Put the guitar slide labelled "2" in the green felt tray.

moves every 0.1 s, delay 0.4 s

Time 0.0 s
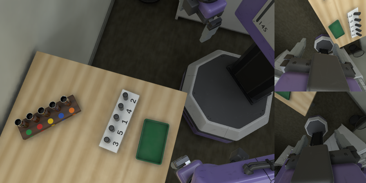C574 R539655338500600500452500588094e533608422 L530657238500600500452500588094e610590260

hold
R494502498500500501500
R484505493499500502494 L501500499
R469511486498500504500 L502500497
R453516479496500507495 L503500495
R441520475495500509500 L503500493
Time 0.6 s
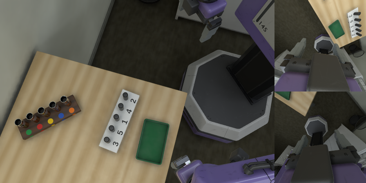C574 R539655338500600500452500588094e533608422 L530657238500600500452500588094e610590260

R434521472494500510495 L504500491
R432522472494500511500 L506500489
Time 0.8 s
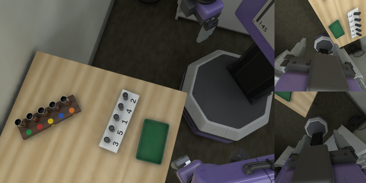C574 R536656337499600500452500588088e532608422 L530657238500600500452500588094e610590260

R431522471494500511496 L507500487
R431523471494500511500 L508500485
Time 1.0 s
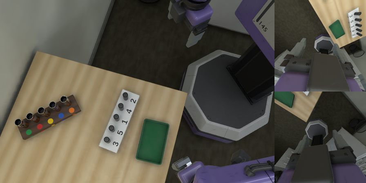C574 R529659334495600497452500588083e531608420 L531657237500600500452500588094e611590260

R431522471494500511495 L509500483
R431522471494500511500 L510500483
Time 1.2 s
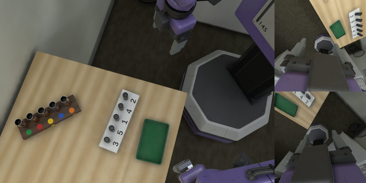C574 R518662329490599495452500588078e529609417 L532657235500600500452500588094e611590259

R431522471494500511496 L510500483
R431522471494500511500 L509500484
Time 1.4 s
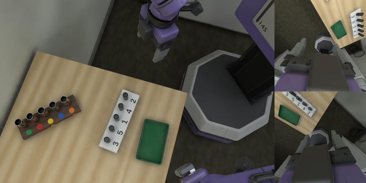C574 R507666325485598492452500588074e527610414 L533657233500600500452500588094e612590258

R431523471494500511495 L508500485
R431523471494500511500 L507500486
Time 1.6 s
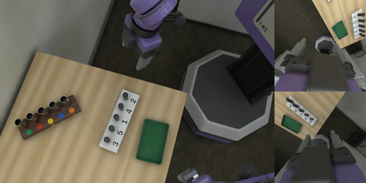C574 R496670320480597489452500588069e524612410 L534657231500600500452500588094e613590257

R431523471494500511495 L507500487
R431523471494500512500 L506499489
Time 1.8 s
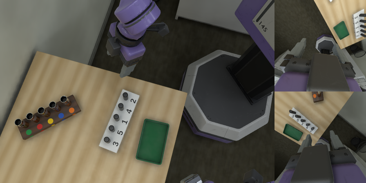C574 R485673316474596486452500588065e522614405 L536657228500600500452500588094e614590256

R432522471494500512497 L505499491
R434522472494500511500 L504500492
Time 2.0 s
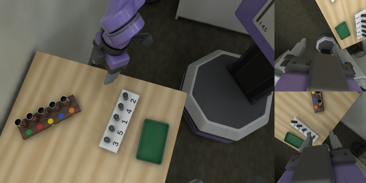C574 R474677311469594483452500588060e519617400 L537657226500600500452500588094e615590255

R437522473494500511500 L504500494
R447520477495500509500 L503500495
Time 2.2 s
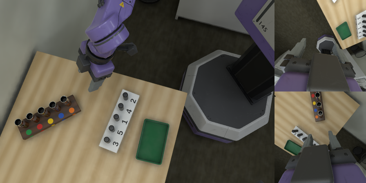C574 R463681306464591481452500588055e517620395 L538657223500600500452500588094e615591254

R459516482495500508500 L503500496
R474510489
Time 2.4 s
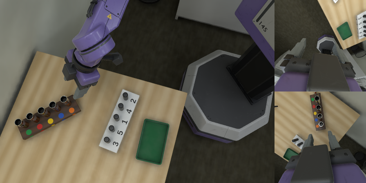C574 R453684302459588478452500588052e515625389 L539657222500600500452500588094e616591253

R486505495498500503497
hold
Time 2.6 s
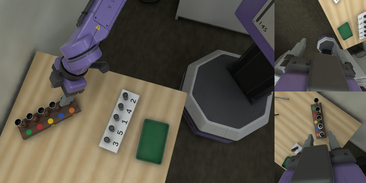C574 R443688297454586476452500588052e514630382 L539657221500600500452500588094e616591253

hold
hold
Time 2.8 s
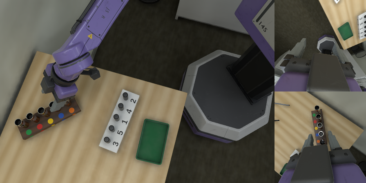C574 R436691294451583474452500588052e514635376 L540657220500600500452500588094e617591253

hold
hold
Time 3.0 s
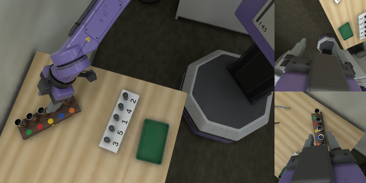C574 R434691294450582473452500588049e514637374 L540657220500600500452500588094e617591253

hold
R501505499
R502512498
R502523497500500501500
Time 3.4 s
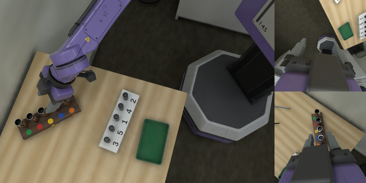C574 R434691294450582473452500588049e514638373 L540657220500600500452500588094e617591253

R502531497
R501533498
R501530500
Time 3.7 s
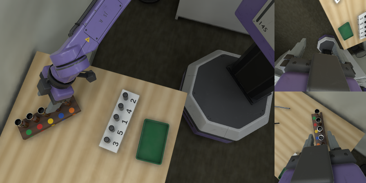C574 R434692293450582473452500588049e514638373 L540657220500600500452500588094e617591253

R500523501
R500515501
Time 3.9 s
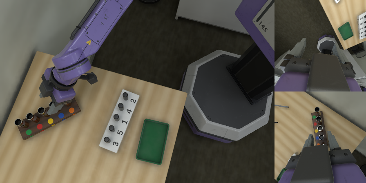C574 R435696293450582473452500588049e514639373 L540657220500600500452500588094e617591253

R500509500
hold
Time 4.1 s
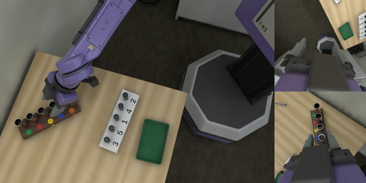C574 R435701293449582473452500588049e514641373 L540657220500600500452500588094e617591253

hold
R500500500500500500460
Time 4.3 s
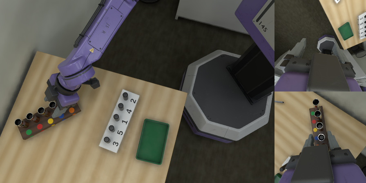C574 R435705293449582473452500588049e514643372 L540657220500600500452500588094e617591253

R500500500500500500460
R500500500500500500460
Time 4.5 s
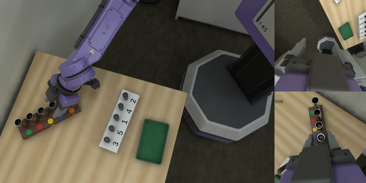C574 R435706293449582473452500588049e514644372 L540657220500600500452500588094e617591253

R501500500500500500479
hold
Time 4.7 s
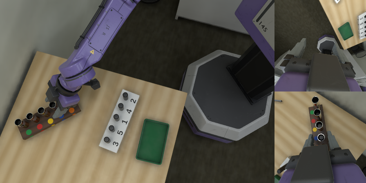C574 R435706293449582473452500588049e514645372 L540657220500600500452500588094e617591253

hold
hold
